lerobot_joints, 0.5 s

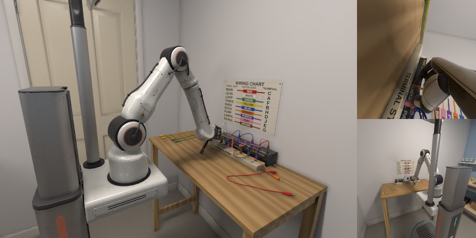R joints -7 32 123 -15 -56 -44, 724 151 51, 88 -15 -45, 18 98 3, 0, tips 23 52 155, 26 79 157, 10 64 91, -15 60 81, -31 59 73. Torso joints 556. Base. Camera -81 -642 472, 48 84 -24, 87 -50 1
{"j1.pos": -7.3, "j2.pos": 32.3, "j3.pos": 123.5, "j4.pos": -14.6, "j5.pos": -56.4, "j6.pos": -44.1, "grip.pos": 0, "thumb_x.pos": 23.1, "thumb_y.pos": 52.4, "thumb_z.pos": 154.9, "index_x.pos": 26.4, "index_y.pos": 78.7, "index_z.pos": 157.5, "middle_x.pos": 9.5, "middle_y.pos": 63.8, "middle_z.pos": 90.7, "ring_x.pos": -14.5, "ring_y.pos": 60.4, "ring_z.pos": 81.0, "little_x.pos": -31.1, "little_y.pos": 58.9, "little_z.pos": 73.3, "t1.pos": 556.4, "forward.pos": 0.0, "left.pos": 0.0, "turn_left.pos": 0.0}

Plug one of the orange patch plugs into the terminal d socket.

{"j1.pos": -6.7, "j2.pos": 32.9, "j3.pos": 122.8, "j4.pos": -17.0, "j5.pos": -55.3, "j6.pos": -41.1, "grip.pos": 0, "thumb_x.pos": 26.2, "thumb_y.pos": 66.1, "thumb_z.pos": 148.3, "index_x.pos": 28.8, "index_y.pos": 65.2, "index_z.pos": 149.9, "middle_x.pos": 9.6, "middle_y.pos": 63.8, "middle_z.pos": 89.2, "ring_x.pos": -14.5, "ring_y.pos": 61.3, "ring_z.pos": 79.6, "little_x.pos": -30.6, "little_y.pos": 58.8, "little_z.pos": 72.9, "t1.pos": 556.1, "forward.pos": 0.0, "left.pos": 0.1, "turn_left.pos": 0.0}
